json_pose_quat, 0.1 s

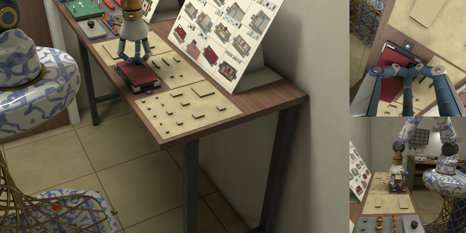R 423 69 826, 0 0 -100, 100 -1 0, 0, tips 0 -6 131, 6 4 131, -6 4 131. Base. Camera 37 -980 1436, 35 72 -60, 89 -45 -2
{"arm": {"position": [0.423, 0.069, 0.826], "rotation": [0.001, 0.709, 0.705, 0.001], "gripper": 0.000, "thumb": [0.000, -0.006, 0.131], "index": [0.006, 0.004, 0.131], "middle": [-0.006, 0.004, 0.131]}, "base": [0.000, 0.000, 0.000]}

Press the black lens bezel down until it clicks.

{"arm": {"position": [0.423, 0.069, 0.822], "rotation": [0.000, 0.709, 0.705, 0.000], "thumb": [0.000, -0.001, 0.129], "index": [-0.002, -0.001, 0.127], "middle": [0.002, -0.001, 0.127]}}
